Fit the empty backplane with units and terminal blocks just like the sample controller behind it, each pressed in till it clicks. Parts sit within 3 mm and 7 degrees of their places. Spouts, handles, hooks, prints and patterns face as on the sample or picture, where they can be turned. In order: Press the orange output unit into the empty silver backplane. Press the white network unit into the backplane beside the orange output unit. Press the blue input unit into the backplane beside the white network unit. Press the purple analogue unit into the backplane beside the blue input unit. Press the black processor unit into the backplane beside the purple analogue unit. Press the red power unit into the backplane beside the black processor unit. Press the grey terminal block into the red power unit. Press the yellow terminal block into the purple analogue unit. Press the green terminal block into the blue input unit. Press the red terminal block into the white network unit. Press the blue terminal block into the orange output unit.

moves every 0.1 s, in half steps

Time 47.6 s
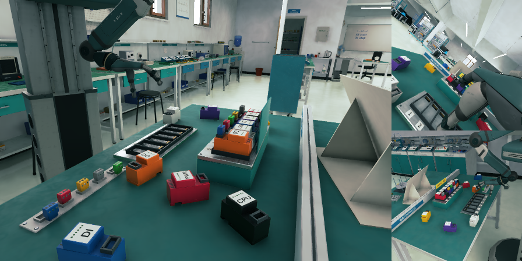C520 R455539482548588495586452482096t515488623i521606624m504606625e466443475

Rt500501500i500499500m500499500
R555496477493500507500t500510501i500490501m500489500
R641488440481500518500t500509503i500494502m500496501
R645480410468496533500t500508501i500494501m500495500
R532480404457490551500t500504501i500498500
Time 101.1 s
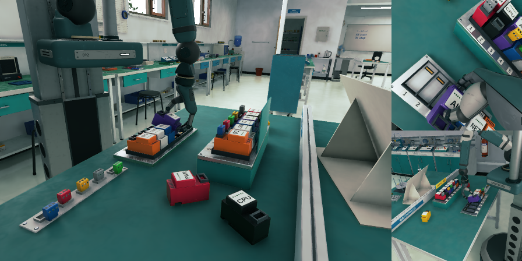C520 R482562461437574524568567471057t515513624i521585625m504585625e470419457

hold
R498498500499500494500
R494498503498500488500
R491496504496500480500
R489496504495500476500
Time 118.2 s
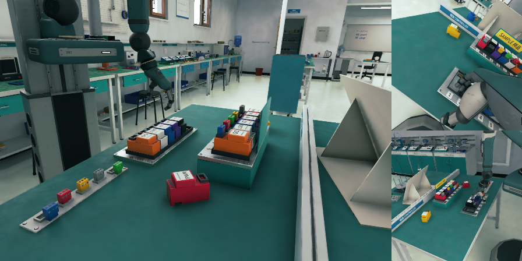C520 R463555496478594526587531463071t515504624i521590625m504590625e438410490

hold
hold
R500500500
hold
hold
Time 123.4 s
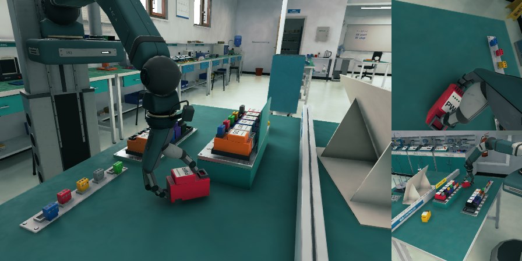C520 R492570374557580519424560475070t515504624i521588625m504589625e435459430

R500390522500486500500
R500386543502472502500
R500396563502458502500
R501422587502442502500
R500448604502430502500
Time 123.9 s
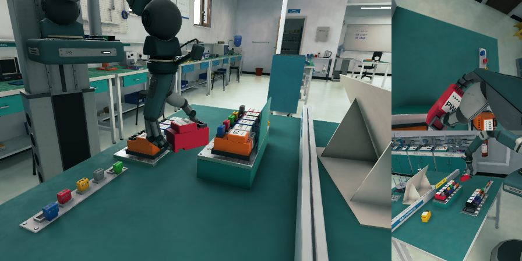C520 R491544387549580535434560455070t515504624i521588625m504589625e433434438

R502476616505422503500
R503492620505420503500
R504500622505420503500
R502500624505420503500
R502500624505420503500t502527498i499482499
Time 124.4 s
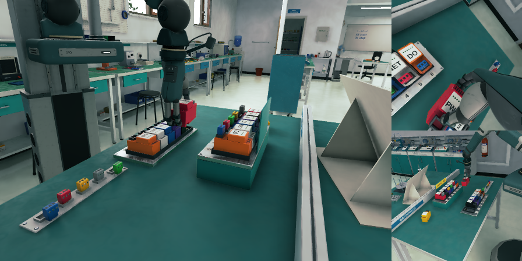C520 R491541419513579560477561424070t515504624i521588625m504589625e435423451

R504498624504420501500
R504500626504420501500
R505500627505420503500
R505500627505420503500
R503500628505420503500
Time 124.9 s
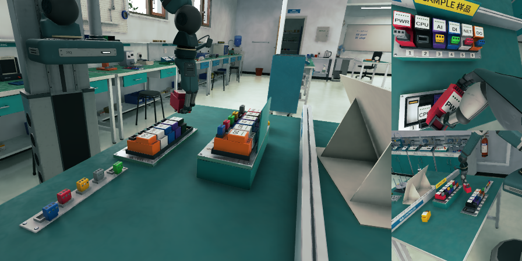C520 R490541452469576557531565430070t515504624i521588625m504589625e440418466

R501500628505422503500
R503502628505422503500
R501514618505428503500
R502532602504438501500
R500570561502462502500
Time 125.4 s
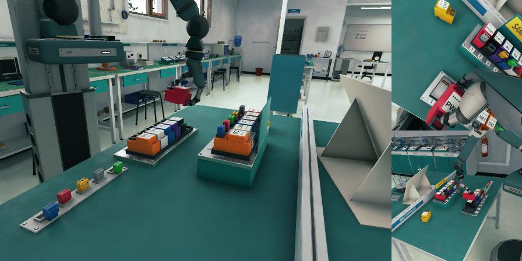C520 R489544482438573528565568466070t515504624i521588625m504589625e445418483

R500600520
R502600498
R501576496
R500542498
hold
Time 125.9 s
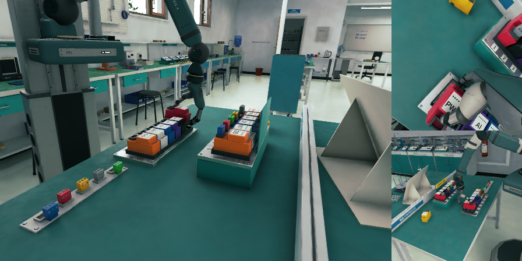C520 R489564485436573524566569470070t515504624i521588625m504589625e455432483

hold
hold
R498504498499500496500
R498512498498502492500
R499514496
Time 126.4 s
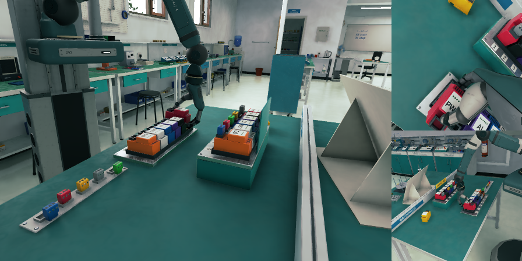C520 R489565484438575524568566469070t515504624i521588625m504589625e454432483

R502514498
R507510496
R507506496
R507502496
R507500496
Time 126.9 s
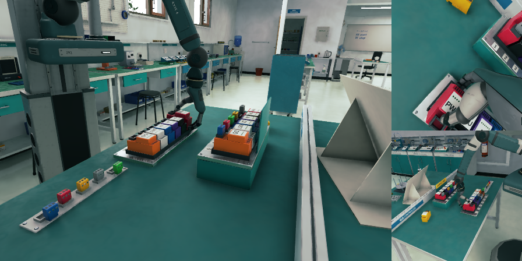C520 R491568484439575525569566469070t515504624i521588625m504589625e456434483

hold
hold
hold
hold
R494502499498502488500t502524499i499485499m501492499
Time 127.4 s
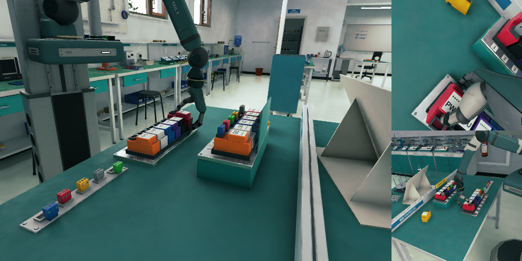C520 R491568483439576525569565469069t515504624i521588625m504589625e456434483

R487504498497504476500t502521499i499486499
R484504499496504468500t502519500i499488500m500493500
R485502499496502468500t501518500m500494500
R491502498496504468500t501517500i499489500
R498504498496504468500t501516500m500494499
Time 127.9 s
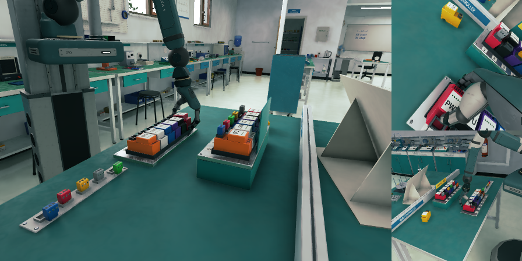C520 R490569483463590523583543464065t516507625i520586626m505587626e452428483

R502508500497504472500t500516500m500494499
R502514500498502478500t500515499i500490499m500494499
R500526500t500517499i501491499
R496536499m499497500
R494536499499500496500t501521499i500494499m499497500
